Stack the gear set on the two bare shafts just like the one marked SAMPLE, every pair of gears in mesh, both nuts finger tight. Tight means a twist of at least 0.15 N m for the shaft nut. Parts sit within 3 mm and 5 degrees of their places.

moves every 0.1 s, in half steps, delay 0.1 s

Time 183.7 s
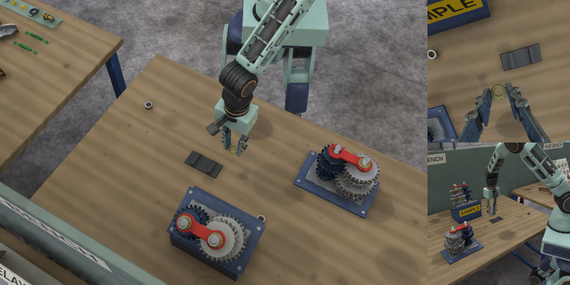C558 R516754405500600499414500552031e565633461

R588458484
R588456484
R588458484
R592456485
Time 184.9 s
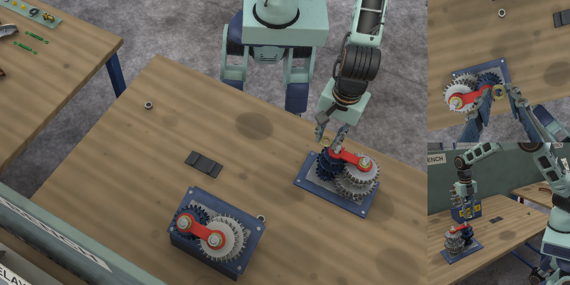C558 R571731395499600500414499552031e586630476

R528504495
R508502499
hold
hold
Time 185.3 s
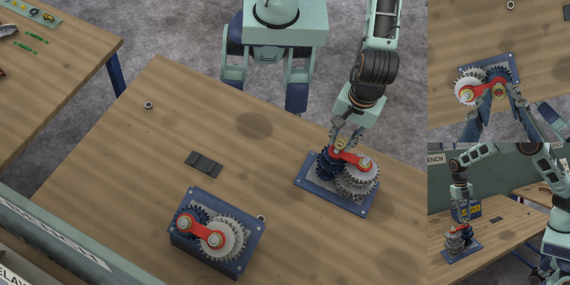C558 R578732394500600500414500552031e589631476

hold
R500504500
R500508500
R500512500
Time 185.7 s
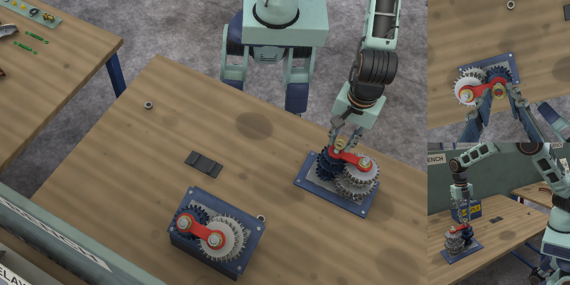C558 R578733394500600500414500552031e589632476

R500512500
R500510500
R500510500
R500510500
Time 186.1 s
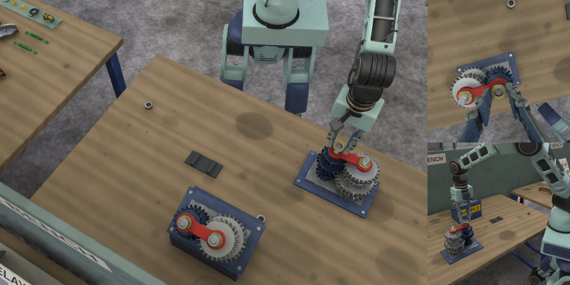C558 R578735394500600500414500552031e589632475

R500510500
R500510500
R500510500
R500510500
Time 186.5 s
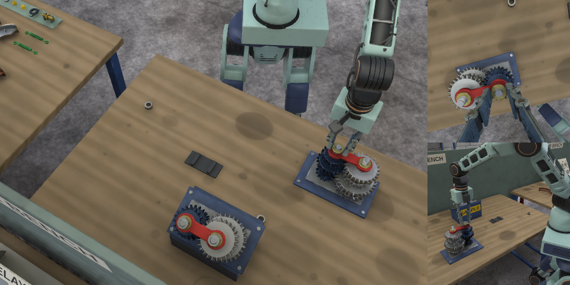C558 R578737394500600500414500552031e589633475

R500510500
R500510500
R499508498
R500506500
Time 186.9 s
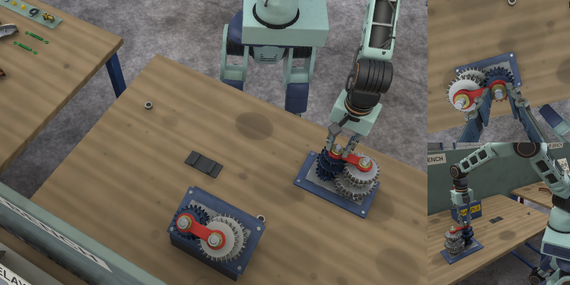C558 R578739394500600500414500552031e590634474

hold
R500500500
hold
hold
hold
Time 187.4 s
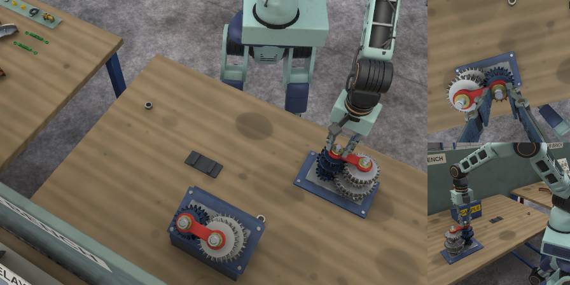C558 R578739394500600500414500552031e590633474

hold
hold
R500502500500500500514
hold
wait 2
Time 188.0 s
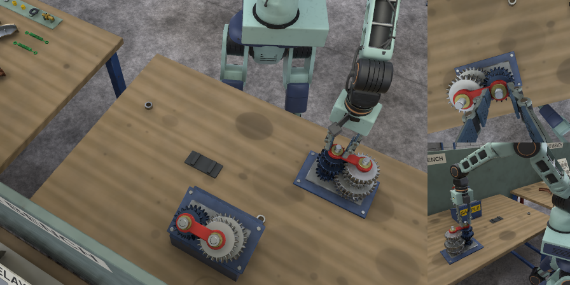C558 R578739394500600500414500552045e590633474

R490494495500500500495
R473482482498500501500
R452484466496500501500
R431504454495500504500
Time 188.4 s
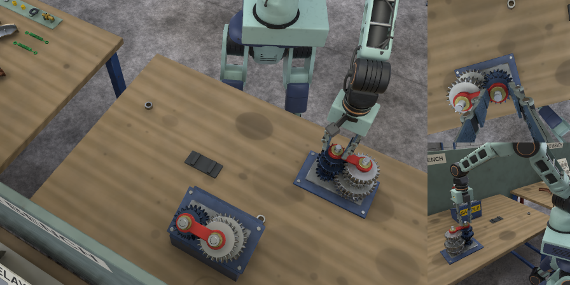C558 R574737391500600499414500552040e587633472

R417526444493500505500
R416540442491500505500
R422550447491500505500
R428560451491500505500
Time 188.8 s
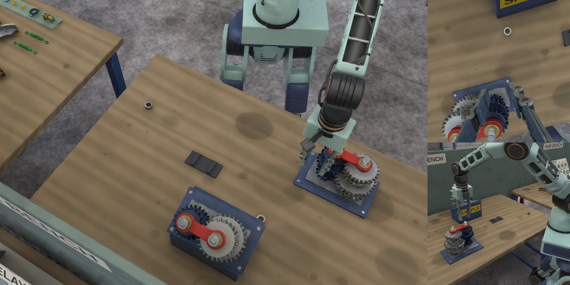C558 R557743380496600494414499552040e582640460

R429568453489500506500e483542451
R433570453489500504500e482544453
R436566456491500503500
R436558456493500505500
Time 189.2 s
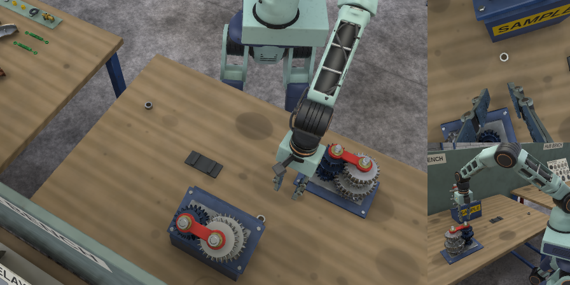C558 R541758370493599488414500552040e577650449

R441546459492500503500
R452532466
R464518476
R483508489
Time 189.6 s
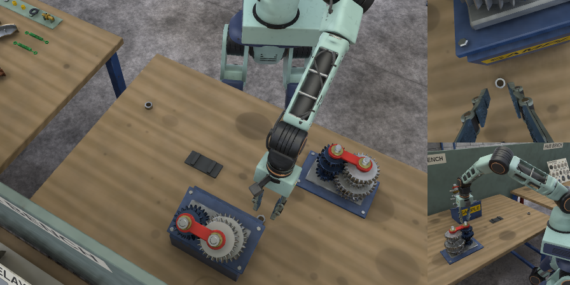C558 R529767362492599486414500552040e569658442

hold
hold
hold
R504518501501504502500
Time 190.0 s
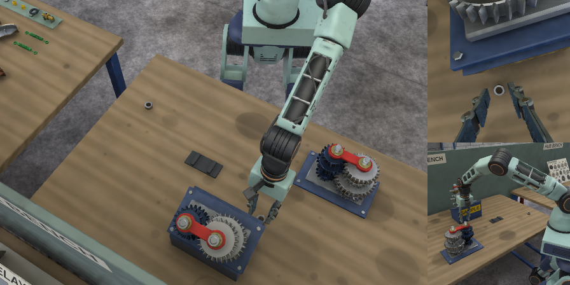C558 R528767361492599485414501552040e569658441

R506538500501508502500
R506544500
R502536499
R498524501
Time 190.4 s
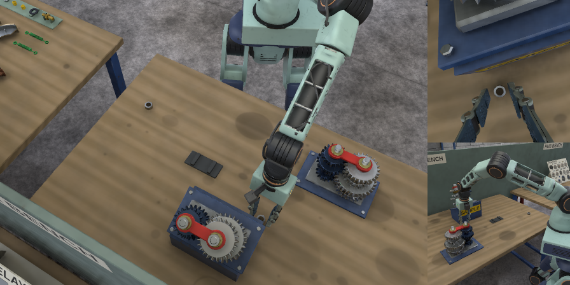C558 R529775361490598486416499555040e570663439

R500514500
R500506500
R500502500
R500500500500500500473
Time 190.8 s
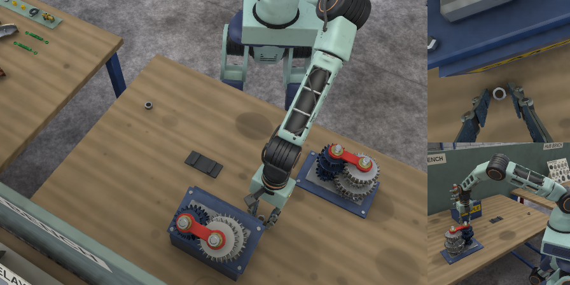C558 R529777361490598486416500555040e570663439

hold
R500500500
hold
hold
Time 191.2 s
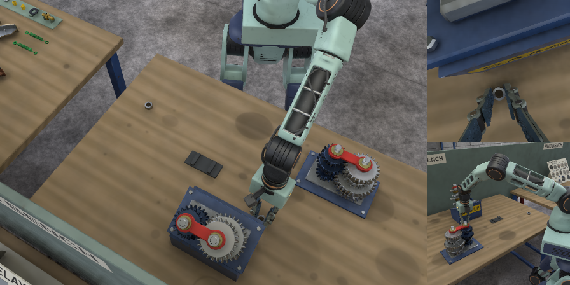C558 R529777361490598486416500555024e570663439

hold
hold
hold
R510476503
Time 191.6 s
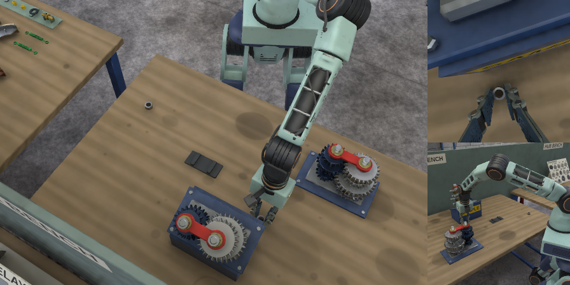C558 R529777361490598486416500555023e570663439

R524452509
R546436516e537460534
R564436525e548458541
R573438528503498501500e547458545
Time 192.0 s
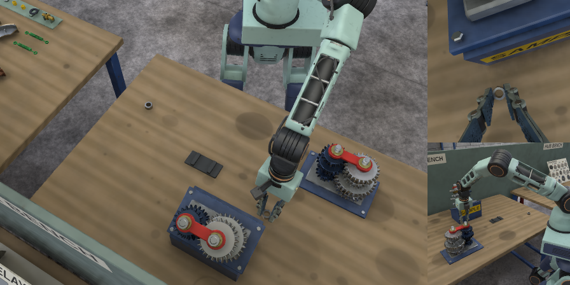C558 R534769363491598485416500555023e574657443

R575438527e544458548
R576440529502498499500e540462550
R575440527
R577440526
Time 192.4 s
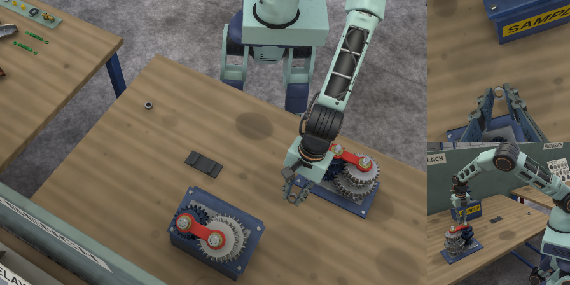C558 R553753369490598485415500553023e586646457

R577438526500498500500
R576438529
R577438528502498499500
R575444527e526482544
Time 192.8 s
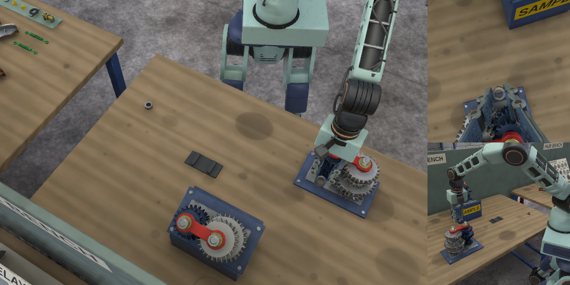C558 R570740375490598485415500553023e592639468

R579448528502498499500e528486543
R577464528
R572480526
R560496521
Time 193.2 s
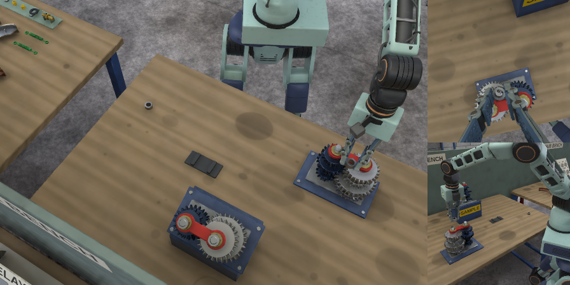C558 R587730381491598485414500552023e597636477

R548504517
R527506510
hold
R500500500
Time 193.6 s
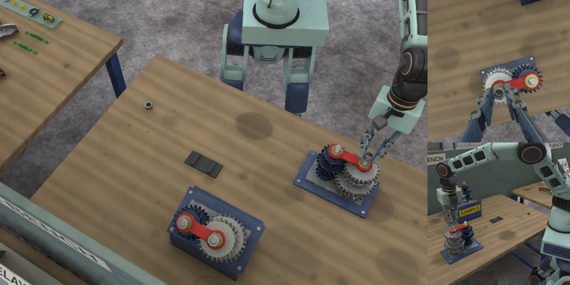C558 R595730384491598485414500552023e599637479

hold
hold
R500504500
R500508500
